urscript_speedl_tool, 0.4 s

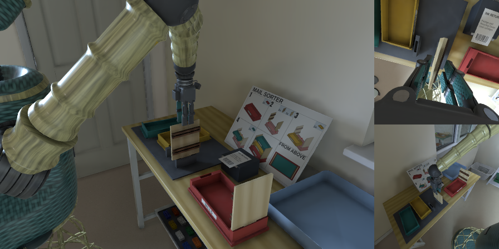R -14 489 1022, -1 100 0, 48 0 -88, 30. Camera 1522, -1 45 89, 100 1 0

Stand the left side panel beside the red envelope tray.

speedl(in_tool([0.000, 0.000, 0.058, -0.02, 0.01, 0.00]), a=5)
rq_move(194)
